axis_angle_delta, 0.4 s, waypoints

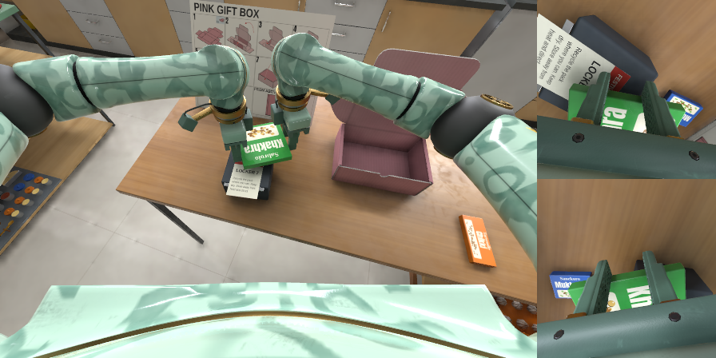R 503 -56 910, 1 -3 -100, -97 -25 0, 36. L 467 82 910, -1 3 -100, 97 25 0, 36. Base. Head 0 60. Camera 141 -1 1336, 50 0 -87, 0 -100 0

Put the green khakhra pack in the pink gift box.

right position: -0.3 0.6 0.1; rotation: 0.73 0.32 0.61 1.1; gripper: 3.6
left position: 0.1 -0.4 0.2; rotation: -0.89 -0.32 0.33 0.8; gripper: 3.6
base: 0.1 -0.2 -0.7
head: -0.1 0.0
